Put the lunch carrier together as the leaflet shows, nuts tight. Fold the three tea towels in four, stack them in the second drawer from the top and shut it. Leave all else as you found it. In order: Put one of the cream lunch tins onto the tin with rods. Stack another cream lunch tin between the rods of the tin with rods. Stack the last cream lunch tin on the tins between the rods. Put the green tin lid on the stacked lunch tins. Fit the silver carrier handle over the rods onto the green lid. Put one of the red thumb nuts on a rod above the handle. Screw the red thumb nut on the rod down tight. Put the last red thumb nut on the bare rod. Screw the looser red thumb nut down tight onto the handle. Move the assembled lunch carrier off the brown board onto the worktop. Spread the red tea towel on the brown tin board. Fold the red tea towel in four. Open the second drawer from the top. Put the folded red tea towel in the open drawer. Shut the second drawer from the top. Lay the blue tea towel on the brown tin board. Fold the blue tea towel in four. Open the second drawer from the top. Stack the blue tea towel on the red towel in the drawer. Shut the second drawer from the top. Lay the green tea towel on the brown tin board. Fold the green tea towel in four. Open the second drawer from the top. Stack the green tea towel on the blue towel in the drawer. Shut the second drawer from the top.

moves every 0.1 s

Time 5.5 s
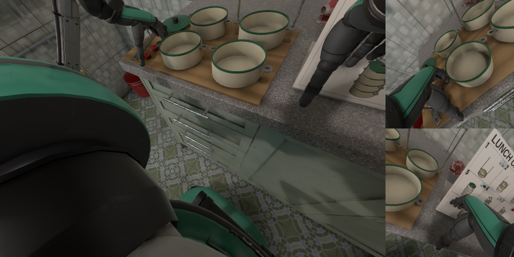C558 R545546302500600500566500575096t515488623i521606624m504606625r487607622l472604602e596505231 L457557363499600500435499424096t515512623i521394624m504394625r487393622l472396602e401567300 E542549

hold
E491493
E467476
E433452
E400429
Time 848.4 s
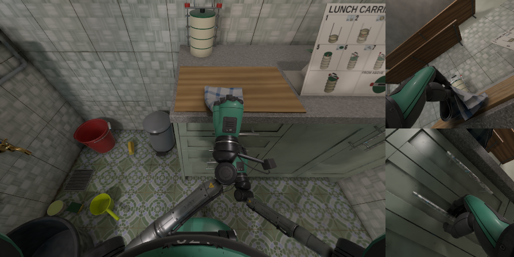C552 R547658342500553585500415553020t515530624i521564625m504566625r488565622l472567609e581597238 L526573337510533594497594467000t515459626i516445627m506455563r490458556l478458551e451602239 E500545

Rt501511497i500493498m500496499r500499500l500499500
Rt500499500i500499500m500499500
Rt500505499i500497500m500498500
Rt499494502i500504501m500500501
Rt500502500i500499500m500499500r500496500l500496500
Rt500496501i500501500r500498500l500499500
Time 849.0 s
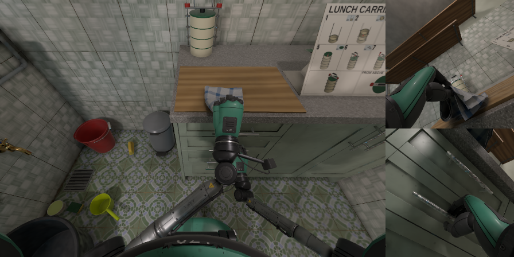C552 R547658342500553585500415553014t515533624i521562625m504563625r488563622l472565609e581597238 L526573337510533594497594467000t515459626i516445627m506455563r490458556l478458551e451602239 E500545

Rt500499500r500497500l500497500
Rt501512497i500495499m500496499l500498500
Rt503524491i500488496m500493497
Rt504529487i499485494m500491496
Rt499490503i500503502m500500501
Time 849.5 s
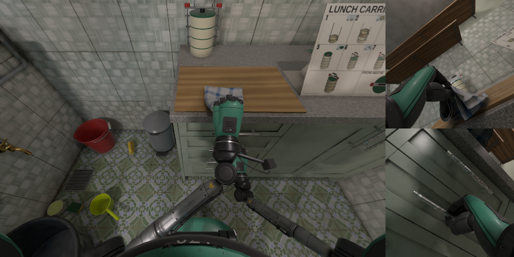C552 R547659342500553585500415553000t516546620i521555623m504555622r488560622l472563609e581597238 L526573337510533594497594467000t515459626i516445627m506455563r490458556l478458551e451602239 E500545

Rt499495502i500502501m500503502r500496500l500499500
R500498500t500502500i500498500m500502502l500498500 L499499499
Rt499494502i500502501m500501501r500500499l500499500
Rt499494502r500498500l500498500
Rt499492503i500499502m500497501r500495500l500499500
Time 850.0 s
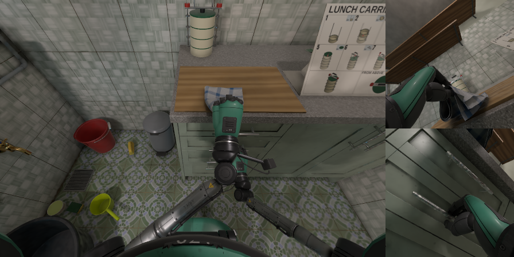C552 R547658342500553585500415553007t515536623i521558625m504559625r488557622l472561610e581597238 L526573337510533594497594467000t515459626i516445627m506455563r490458556l478458551e451602239 E500545

Ri500496500m500496500r500496500
Ri500494500m500495500r500495500
Ri500494499m500495500
Rt501505499i500498499m500499500r500496500l500499500
Rt502517494i500491496m500498498r500497499l500498499
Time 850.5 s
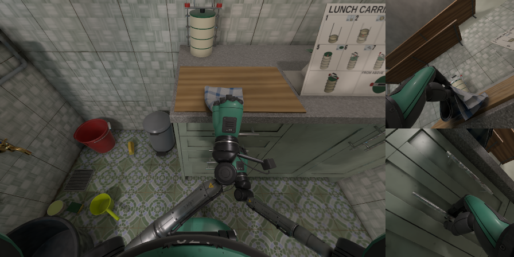C552 R547658342500553585500415553002t515536624i521553626m504553625r487552622l472561610e581596238 L526573337510533594497594467000t515459626i516445627m506455563r490457556l478458551e451602239 E500545

Rt504528488i499486493m500496496r501495498l500498499
Rt504529485i499484492m500494496r501494497l500498499
Rt503525487r501495498
Rt504523488i499484493
Rt504523488
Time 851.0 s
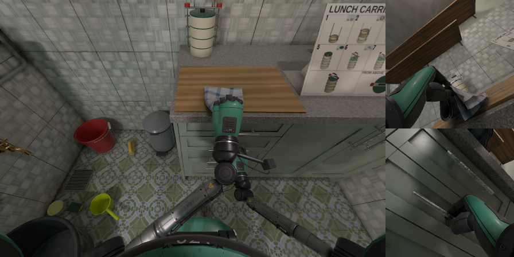C552 R547659342500553585499415553000t514544621i517553625m504550622r488550622l472560609e581596238 L526573337510533594497594467000t515459626i516445627m506455563r490458556l478458551e451602238 E500545

Rm501496499l501498500
Rt505524488i503482492r500497498
hold
Rt505525487r500497499l500498500
R500499498t504525487m500496498
R499499496
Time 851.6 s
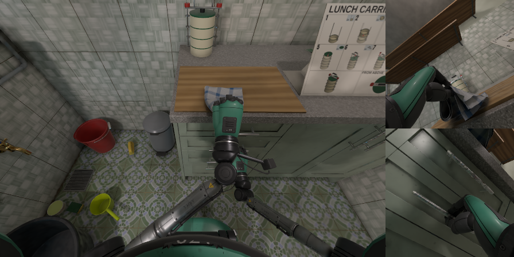C552 R547659342500553585499415553000t515545621i521552625m505549623r487550622l472560610e581596238 L526573337510533594497594467000t515459626i516445627m506455563r490458556l478458551e451602238 E500545

R499499494r501496498l500497499
R500499491
R500499488
R499499484
R499499478t503524488i499481492
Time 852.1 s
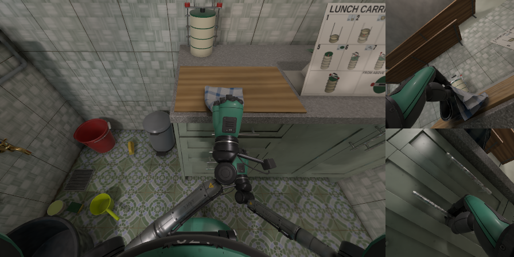C552 R547659340500553585499415553000t515545622i521553625m504549623r487551622l472560609e582596235 L526573337510533594497594467000t515459626i516445627m506455563r490458556l478458551e451602238 E500545

R499499472
R500499469t503524487
R500499468t503525487i499480491m500495498r501497499
R500499468
R500500467
